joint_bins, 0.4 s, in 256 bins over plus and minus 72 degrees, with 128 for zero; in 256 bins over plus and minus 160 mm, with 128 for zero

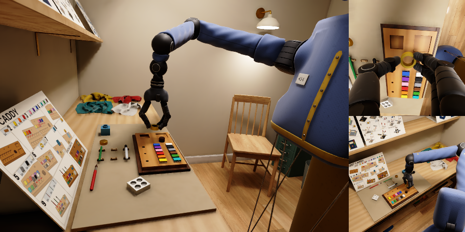R joints 109 44 -116 115 -73 6 -29, 694 -249 912, 2 -1 -100, -99 -14 -2, 30, tips 0 -26 176, 15 24 177, -15 28 178. Torso joints 658. Base. Camera 740 645 1237, -15 -94 -30, -99 13 8

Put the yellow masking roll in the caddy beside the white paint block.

126 126 127 135 130 124 136 26 128 127 129 128 129 128 128 128 128 129 128 128 128
